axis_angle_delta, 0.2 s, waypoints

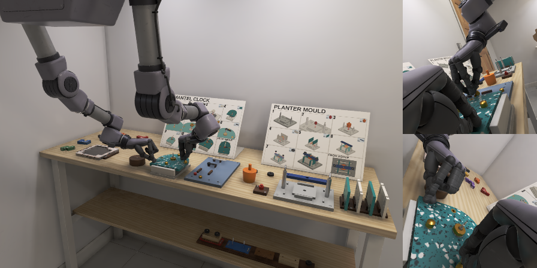R 430 -134 67, 10 18 -98, 49 84 21, 0, tips 14 42 122, 21 50 125, 5 50 125, -12 41 60, -27 39 54. L 381 -18 53, 1 -65 -76, -43 69 -59, 0, tips 10 -48 120, 20 -43 123, 5 -44 70, -11 -40 62, -27 -38 56. Base. Camera -583 -650 511, 88 38 -28, 40 -92 2

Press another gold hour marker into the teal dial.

right position: 0.0 0.0 -0.1; thumb: 0.0 0.0 0.0; index: 0.0 0.2 0.0; middle: 0.0 -0.1 -0.1; ring: 0.0 0.0 0.0; little: 0.0 0.0 -0.1
left position: -0.1 0.0 0.4; thumb: 0.4 0.1 0.3; index: 0.0 -0.3 0.1; middle: 0.0 0.0 0.0; ring: 0.0 0.0 0.0; little: 0.0 0.0 0.0
base: 0.0 0.0 0.0
